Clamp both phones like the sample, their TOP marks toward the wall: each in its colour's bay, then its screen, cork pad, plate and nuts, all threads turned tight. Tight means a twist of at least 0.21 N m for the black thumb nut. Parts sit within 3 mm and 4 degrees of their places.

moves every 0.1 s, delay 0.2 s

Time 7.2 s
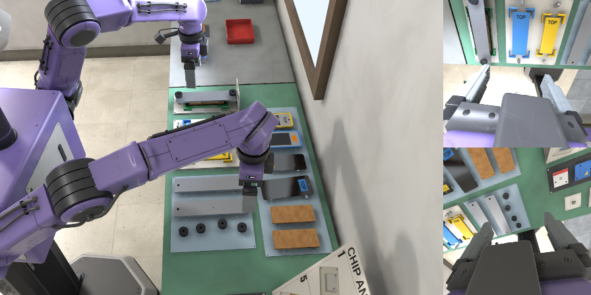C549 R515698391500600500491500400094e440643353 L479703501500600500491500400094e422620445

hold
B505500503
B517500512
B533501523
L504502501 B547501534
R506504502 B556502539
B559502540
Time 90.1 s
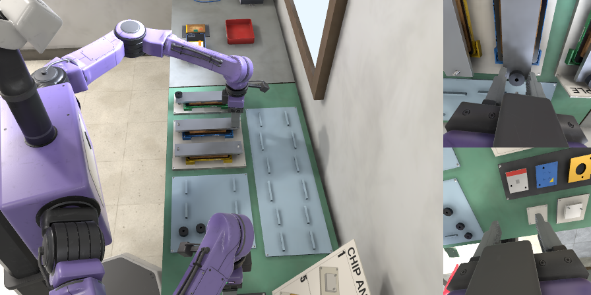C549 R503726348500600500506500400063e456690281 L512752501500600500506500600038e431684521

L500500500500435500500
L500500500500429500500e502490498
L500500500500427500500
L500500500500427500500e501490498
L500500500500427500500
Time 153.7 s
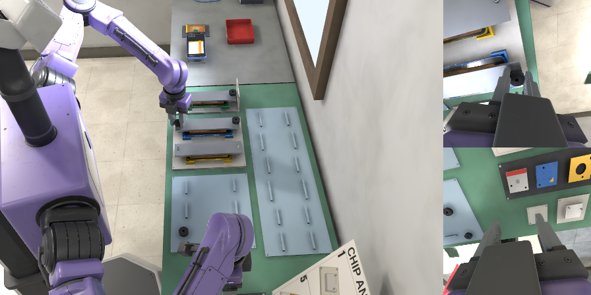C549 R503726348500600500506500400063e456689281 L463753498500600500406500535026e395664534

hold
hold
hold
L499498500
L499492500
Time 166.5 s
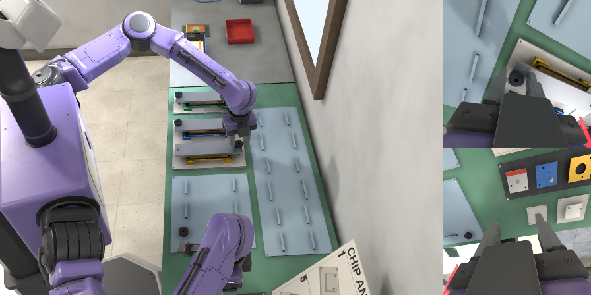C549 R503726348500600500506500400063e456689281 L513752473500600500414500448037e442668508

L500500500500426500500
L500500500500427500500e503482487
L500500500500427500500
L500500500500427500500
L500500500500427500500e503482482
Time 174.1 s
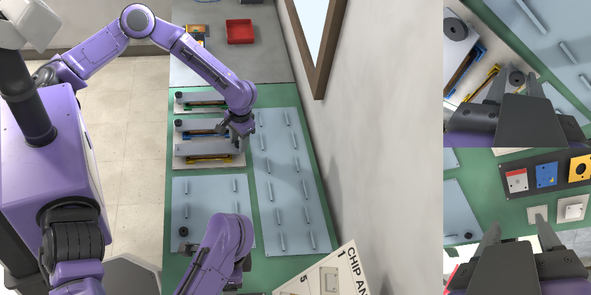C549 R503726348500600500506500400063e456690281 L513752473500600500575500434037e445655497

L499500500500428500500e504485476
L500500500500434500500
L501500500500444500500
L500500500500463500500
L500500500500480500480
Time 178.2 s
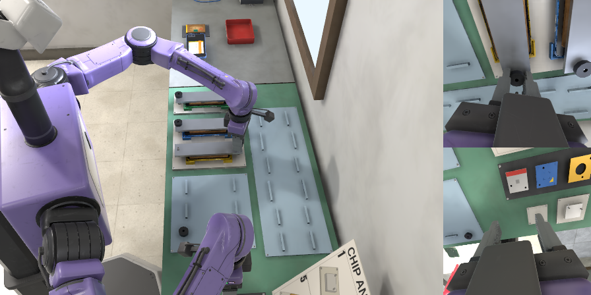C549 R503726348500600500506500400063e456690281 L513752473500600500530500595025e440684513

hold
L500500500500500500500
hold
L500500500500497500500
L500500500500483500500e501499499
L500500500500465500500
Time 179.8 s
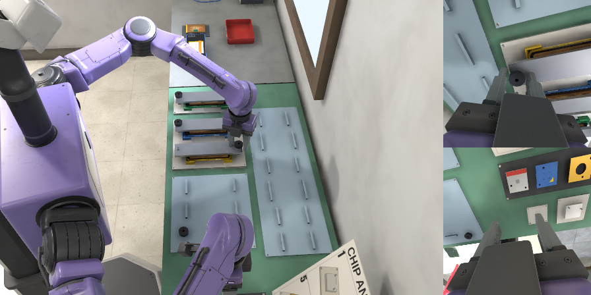C549 R503726348500600500506500400063e456689281 L513752473500600500401500512037e442673510

L500499500500426500500e503483491
L500500500500426500500
L500500500500427500500
L500500500500427500500e503481487
L500499500499427500500
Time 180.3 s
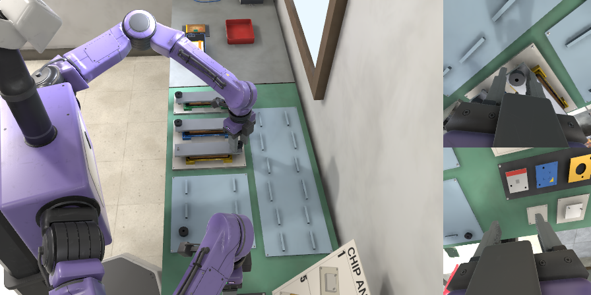C549 R503726348500600500506500400063e456689281 L513752473500600500445500417037e443665506

L500499500499427500500
L500499501500427500500e503482484
L500500500500427500500
L500500500500426500500
L500500500500427500500e503483479
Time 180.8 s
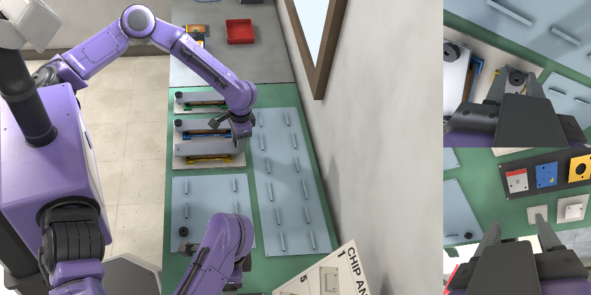C549 R503726348500600500506500400063e456689281 L513752473500600500549500413037e444657499

L500499500500427500500
L500500500500428500500
L500500500500434500500e503487478
L499500501500444500500
L499499501500463500500
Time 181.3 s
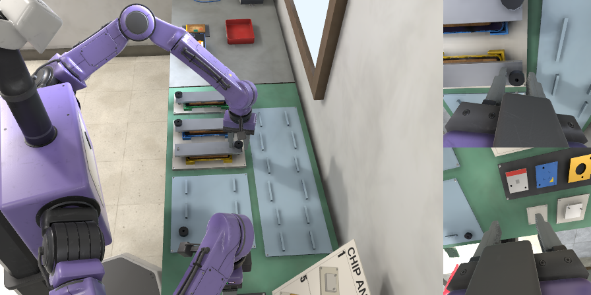C549 R503726348500600500506500400063e456689281 L513752473500600500600500505037e446650489

L499500500500480500480
L500500500
L500500500500498500500
L500500500
L500500500500503500500
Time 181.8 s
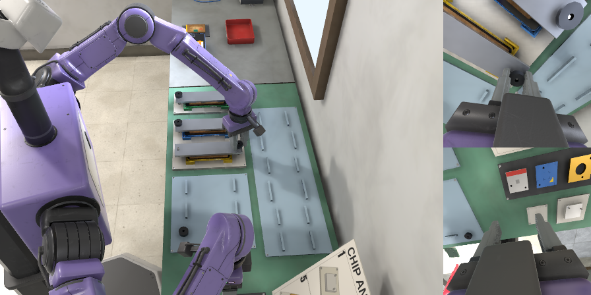C549 R503726348500600500506500400063e456689281 L513752473500600500588500547025e446648486

L500500500500517500500
L500500500500535500500e498507515
L500500500500554500500
L500500500500566500500
L500500500500571500500e497516525
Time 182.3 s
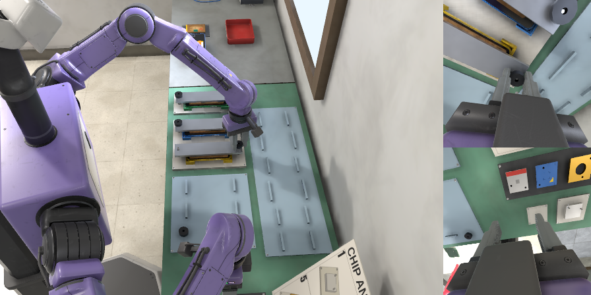C549 R503726348500600500506500400063e456689281 L513752473500600500597500524025e446650490

L500500500499573500500
L500500500499573500500e496520525
L499500500499574500500
L499500500500573500500e496521521
L499500500500574500500
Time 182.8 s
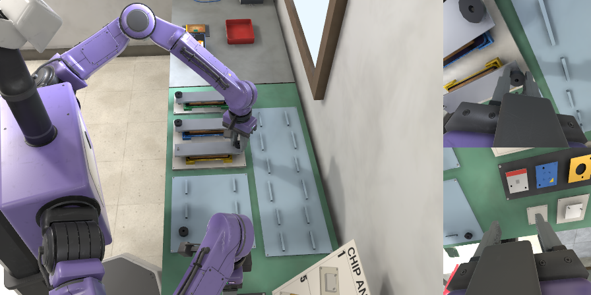C549 R503726348500600500506500400063e456690281 L513752473500600500568500426025e444657500

L499500500500573500500
L499500500500574500500e497519514
L499500500500573500500
L499500500500574500500e497521513
L499500501500574500500
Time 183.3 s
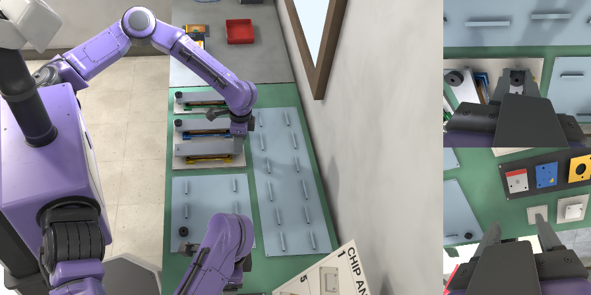C549 R503726347500600500506500400063e456690281 L513752473500600500464500407025e443665506

L499500501500574500500e497519510
L499500501500573500500
L500500501500573500500e498519507
L500500501500573500500
L500500501500574500500e497518506
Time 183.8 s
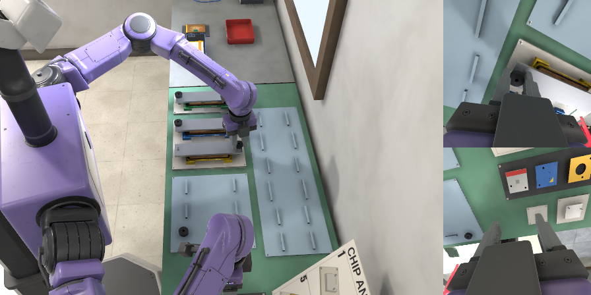C549 R503726347500600500506500400063e456689281 L513752473500600500400500490025e442673510

L500500501500574500500
L500500501500574500500e497518505
L500500501500573500500
L500500501500572500500e499518504
L501500501500566500500
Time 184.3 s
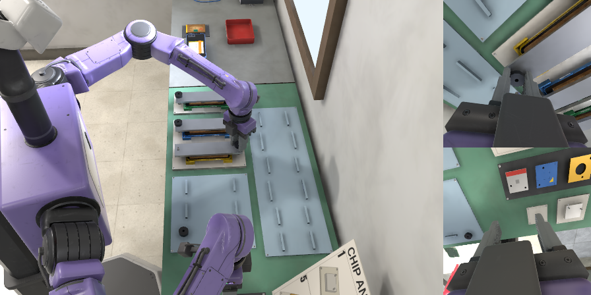C549 R503726347500600500506500400063e456690281 L513752473500600500447500585025e441681512

L501500501500557500500
L501500500500537500500
hold
hold
hold
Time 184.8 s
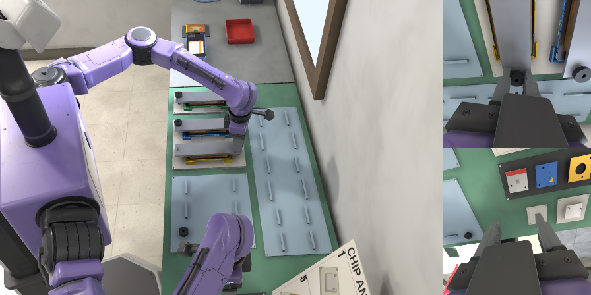C549 R503726348500600500506500400063e456689281 L513752473499600500528500596025e441685513

hold
L500500500500500500500
hold
hold
hold
L500500500500500500500
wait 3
L500500500500499500512
hold
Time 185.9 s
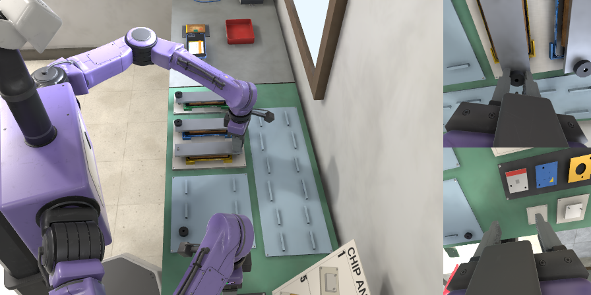C549 R503726347500600500506500400063e456689281 L513752473499600500531500595025e440685513

hold
hold
L500500499500496500500
L500500499500481500500
L500500500500463500500e501493499
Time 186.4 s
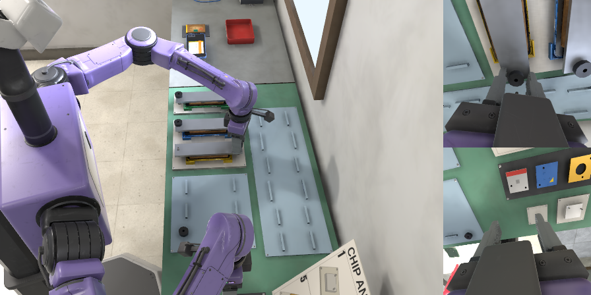C549 R503726348500600500506500400063e456689281 L513752473500600500529500596037e440685513

L500500500500445500500
L500500500500434500500e500488499
L500500500500428499500
L500499500500427500500e501484497
L500499500500427500500
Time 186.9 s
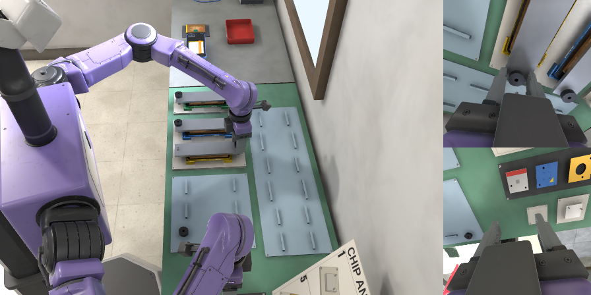C549 R503726348500600500506500400063e456689281 L513753473500600500454500589037e441680512

L500499500500427500500e502484495
L500500500500427500500
L500500500500427500500e502484494
L500500500500426500500
L500500500500426500500e503484492
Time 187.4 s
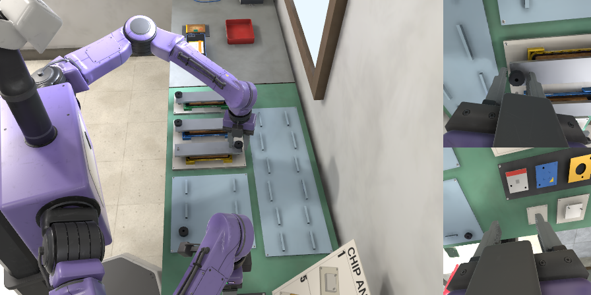C549 R503726348500600500506500400063e456689281 L513753473500600500400500499037e442672510

L500500500500427500500
L500500500500427500500e502484491
L500499500500427500500
L499499500499427500500e503483488
L500499500500427500500
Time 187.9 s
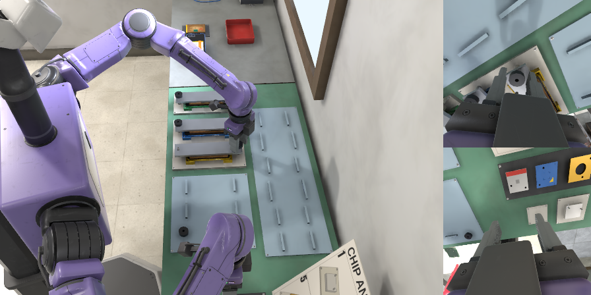C549 R503726348500600500506500400063e456689281 L513753473500600500456500410037e443665506

L500500500500427500500e503483485
L500500500500427500500
L499500500499427500500
L500500500499427500500e503482480
L500499501500427500500
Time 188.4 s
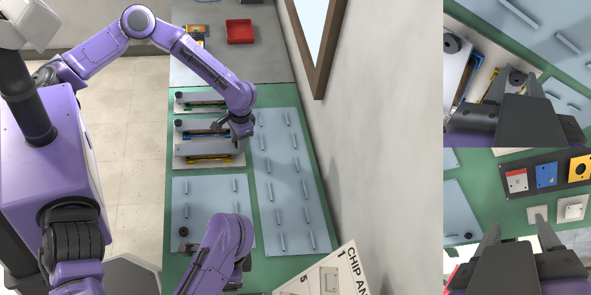C549 R503726348500600500506500400063e456689281 L513753473500600500560500420037e444657499

L500500500500427500500e503485478
L500499500500428500500
L500500500500435500500
L500499501500445500500e502490481
L500500500500464500500
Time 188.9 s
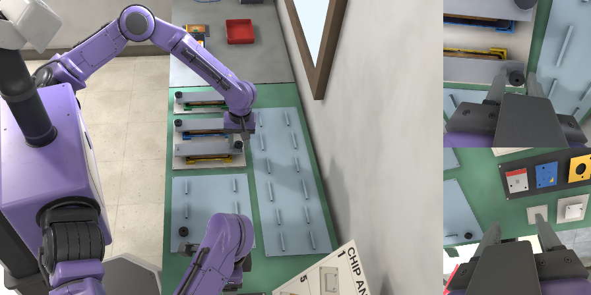C549 R503726348500600500506500400063e456690281 L513752473500600500599500516037e446650489

L500500501500481500480
hold
hold
hold
L500500500500504500500
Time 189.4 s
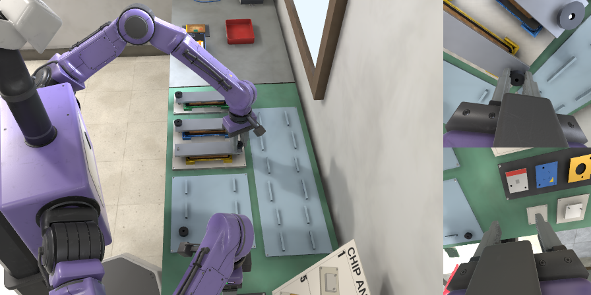C549 R503726347500600500506500400063e456689281 L513752473500600500588500547025e446648485

L500500500500517500490
L500500500500534500500
L500500500500551500500e498510520
L500500500500561500500
L500500500500565500500
L500500500500567500500e497516523
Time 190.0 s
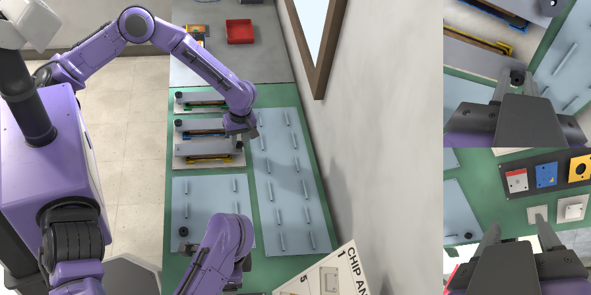C549 R503726348500600500506500400063e456689281 L513752473500600500600500506025e446651491

L500500500500567500500
L500500500500567500500
L500500500500567500500e497519520
L500500500500567500500
L500500500500567500500
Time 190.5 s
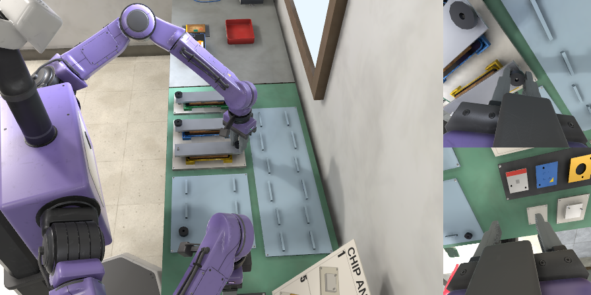C549 R503726348500600500506500400063e456689281 L513753473500600500559500419025e444657500

L500500500500567501500e496518515
L500500500500567501500
L500500500500567501500
L500500500500567500500e497518511
L500500500500564500500
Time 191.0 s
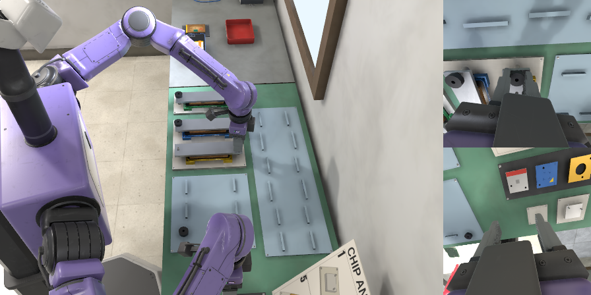C549 R503726348500600500506500400063e456689281 L513753473500600500463500407025e443665506

L500500500500551500500
L500500500500536500500
L500500500500526500500
L500500500500522500500e499508504
L500500500500522500500
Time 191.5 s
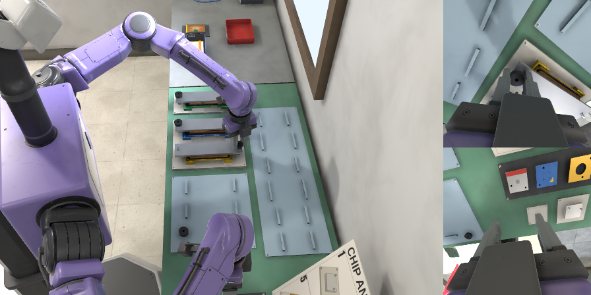C549 R503726348500600500506500400063e456690281 L513753473500600500408500461025e442670509

L500500500500520500500
L500500500500514500500
hold
hold
hold
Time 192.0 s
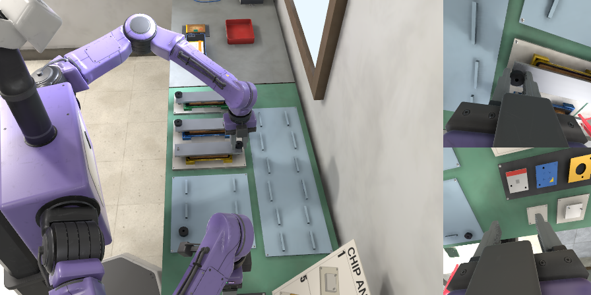C549 R503726348500600500506500400063e456689281 L513753473500600500401500486025e442672510

L500500500500501500512
hold
hold
hold
L500498500
